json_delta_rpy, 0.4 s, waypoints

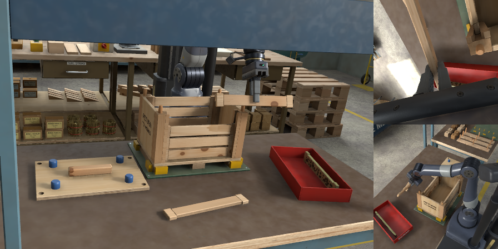R 526 64 280, 40 -5 -91, -91 10 -41, 11. Base. Camera 1649 -642 635, -87 36 -34, 35 93 10

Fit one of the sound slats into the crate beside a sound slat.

{"arm": {"position": {"x": -66.6, "y": -144.8, "z": 7.0}, "rotation": {"roll": 6.0, "pitch": 22.0, "yaw": 8.0}, "grip": 0.00}, "base": {"forward": 0.0, "left": -0.1, "turn_left": 0.0}}
